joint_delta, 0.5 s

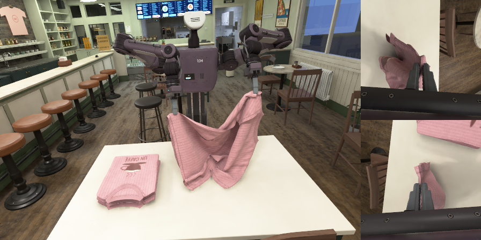R joints 127 32 -112 112 -70 7 55, 510 -100 376, 36 3 -93, -85 -40 -34, 2. L joints 148 64 -120 124 -83 9 51, 471 283 449, 45 3 -89, 89 -10 45, 6. Torso joints 832. Base. Camera 1416 6 752, -90 -8 -42, -6 100 -7

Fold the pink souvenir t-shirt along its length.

R657565470516482569559499 L598459473452489557512498 B500500500
